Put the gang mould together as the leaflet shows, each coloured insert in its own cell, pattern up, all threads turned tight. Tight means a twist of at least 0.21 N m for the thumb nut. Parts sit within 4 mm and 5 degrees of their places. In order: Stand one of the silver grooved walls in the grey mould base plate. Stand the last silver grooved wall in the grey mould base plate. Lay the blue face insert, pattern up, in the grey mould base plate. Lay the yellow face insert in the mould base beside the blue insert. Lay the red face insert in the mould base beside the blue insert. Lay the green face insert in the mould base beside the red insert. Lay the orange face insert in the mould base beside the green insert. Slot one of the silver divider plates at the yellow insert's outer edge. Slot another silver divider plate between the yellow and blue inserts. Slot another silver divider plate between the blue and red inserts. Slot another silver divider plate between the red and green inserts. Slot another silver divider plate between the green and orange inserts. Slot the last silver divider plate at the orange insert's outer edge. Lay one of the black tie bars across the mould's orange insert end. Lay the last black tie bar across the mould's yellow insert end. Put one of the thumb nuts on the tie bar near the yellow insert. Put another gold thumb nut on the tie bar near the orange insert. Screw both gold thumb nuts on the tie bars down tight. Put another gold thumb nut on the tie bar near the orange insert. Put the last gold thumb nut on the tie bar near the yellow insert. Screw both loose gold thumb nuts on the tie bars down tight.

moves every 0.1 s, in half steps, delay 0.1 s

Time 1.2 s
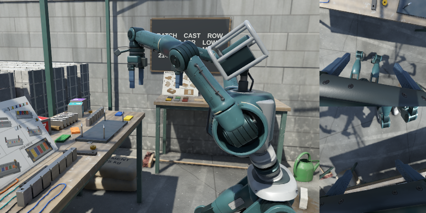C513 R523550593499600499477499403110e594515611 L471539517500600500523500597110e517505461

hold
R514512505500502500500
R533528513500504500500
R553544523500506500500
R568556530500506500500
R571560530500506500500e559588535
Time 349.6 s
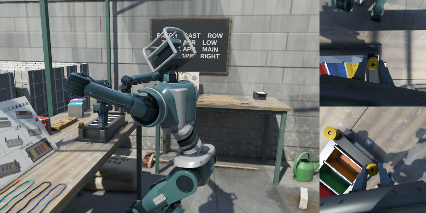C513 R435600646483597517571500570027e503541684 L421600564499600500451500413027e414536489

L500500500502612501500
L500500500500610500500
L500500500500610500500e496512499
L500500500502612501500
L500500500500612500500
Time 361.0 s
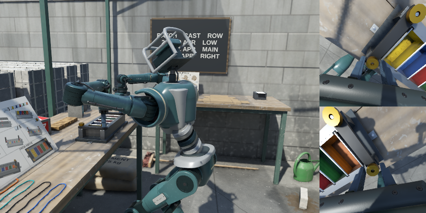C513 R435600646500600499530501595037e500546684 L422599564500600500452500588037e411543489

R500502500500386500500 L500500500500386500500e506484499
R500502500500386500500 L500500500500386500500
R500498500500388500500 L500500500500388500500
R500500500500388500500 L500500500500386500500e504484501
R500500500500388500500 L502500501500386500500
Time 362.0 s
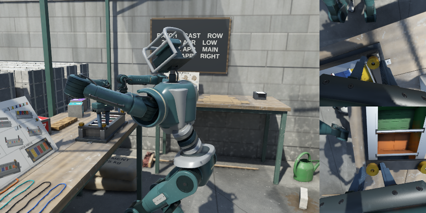C513 R435600646499600499401499484037e500551685 L422599564500600500443500418037e414536490

R500500500500386500500 L500500500500384500500
R500500500500386500500 L500498500498386499500
R500500500500386500500e498504499 L500500500498386499500e508480503
R500500500501388498500 L500500500498386499500
R500500500501388498500 L500500500500386500500
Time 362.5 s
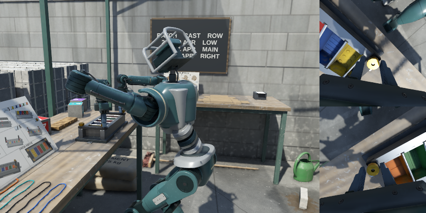C513 R435600646499600500466499406037e499553685 L422599564500600500545500411037e415532490

R500502500498396499500 L498500499499396502500
R500500500500434500500 L500500500500434500500e508484503
R500500500500476500500 L500500500500476500500
R500500500
L500500500
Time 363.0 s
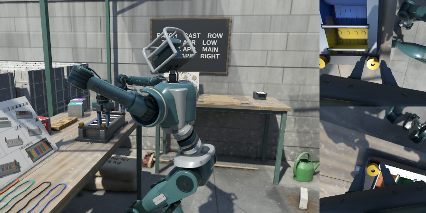C513 R435600646500600500536500407037e499555685 L422599564500600500593501463037e417528490

R500500500500504500487 L502500501500504500487
R500500500500524500500 L502500501500524500500
R500500500500550500500 L500500500500550500500
R499500502502578501500e503488500 L500500500500578500500
R500500500502600501494 L499500502500602500500
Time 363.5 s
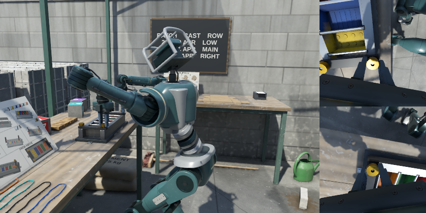C513 R435600646500600499519499402028e499555685 L422599564500600500584500447029e417529490

R500500500502612501500 L499500502500612500493
R500500500500612500500 L499500502500612500500e493514499
R500500500500614500500 L499500502503614500504
R500500500500612500500 L498500503503614500500
R500500500500614500500e501488498 L498500503502614501500e493516499
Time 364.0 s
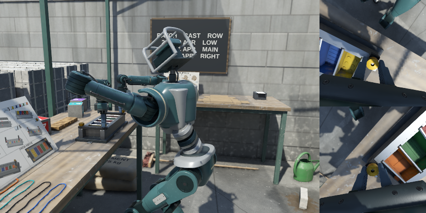C513 R435600646500600500420500440027e499552685 L422599564500600500488500401029e414535490

R500500500502614501500 L498500503502614501500
R500500500502612501500 L498500503503614500500
R500500500500612500500 L499500504503614500500e496514499
R500500500500612500500 L499500504503614500500
R500500500502612501500e500488497 L500500503503614500500
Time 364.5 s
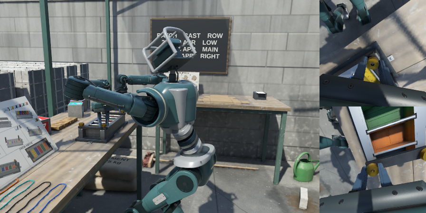C513 R435601646500600500405500531027e499550685 L422599564500600499412500453029e413538489

R500500500502614501500 L500500503503614500500
R500500500502612501500 L500500503501614498500e496512499
R500500500502612501500 L500500503501614498500
R500500500502608501500e504484498 L500500503503608500500
R500500500502582501500 L500500503501582498500
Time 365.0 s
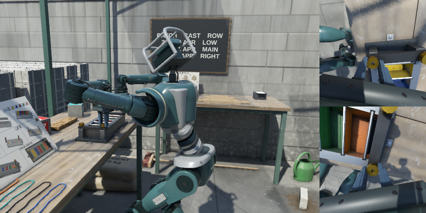C513 R435601646500600500481500598027e500548684 L422599564500600499417500556027e411542489

R500500500502554501500 L499500502500554500500
R500500500500540500500 L499500502500540500500
R500500500500536500500 L499500502500536500500e500498500
R500500500500536500500 L499500502503536500500
R500500500500542500500 L499500502503542500500
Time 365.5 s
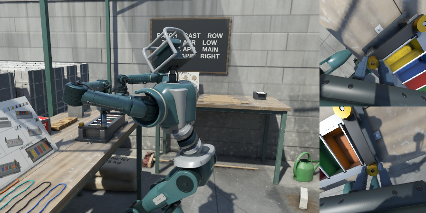C513 R435601646500600500536500593027e500546684 L422600564500600499459500591027e411544490

R500500500500568500500 L499500502500570500500
R500500500500596500500 L499500502500598500500e496510502
R500500500500610500500 L500500503502610501500
R500500500502608501500e501484496 L500500503502608501500e497508500
R500500500502582501500 L500500503501582498500
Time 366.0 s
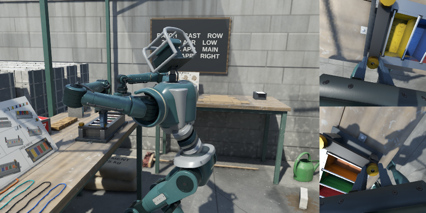C513 R435601646500600499589500546027e500544684 L422600564500600500530501595027e410547490

R500500500500552500500 L500500503501554498500
R500500500500540500500 L500500503503542500500
R500500500500538500500 L500500503503538500500
R500500500500538500500 L500500503503538500500
R500500500500542500500 L500500503500542500500
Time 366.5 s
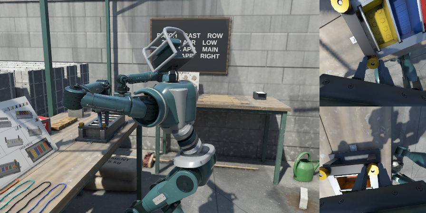C513 R435601646500600500600500493027e500542683 L422600564500600500576500565027e410548490

R500500500500568500500 L500500503501568498500e500500500
R500500500500588500500e504482495 L500500503503590500500
R500500500500564500500 L500500503503564500500
hold
L500500503500504500500
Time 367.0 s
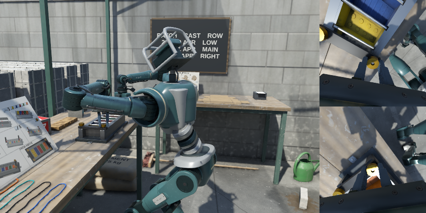C513 R435601646500600500580500439027e501539682 L422600564500600500599500512027e410549490

hold
hold
L500500500500500500500
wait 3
R500500500500476500510 L500500503500474500510
R500500500500450500500 L500500503500446500500
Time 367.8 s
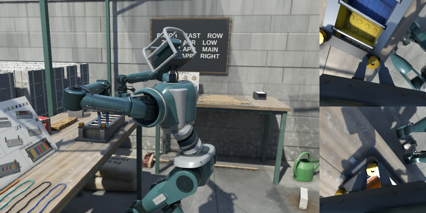C513 R435601646500600500579500439027e501539682 L422600564500600500600500510027e410549490

R499500502500422500500 L500500503500420500500
R499500502500400500500 L500500500501398498500e504490498
R500500500500390500500 L500500500500388500500
R500500500500386500500 L500500500500386500500
R500500500500386500500 L500500500500386500500e504486498
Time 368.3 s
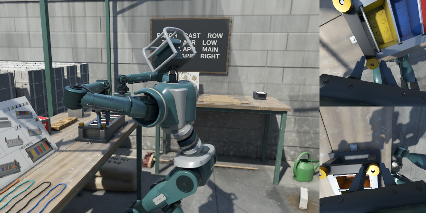C513 R435601646500600500599500510037e500542683 L422600564500600500563500577037e410548490

R500500500500388500500 L500500500500386500500
R502500501500388500500e499508502 L500500500500386500500
R499502502500386500500 L500500500500386500500
R500500500500386500500 L500500500498386499500e504484498
R500500500500388500500 L500500500498386499500
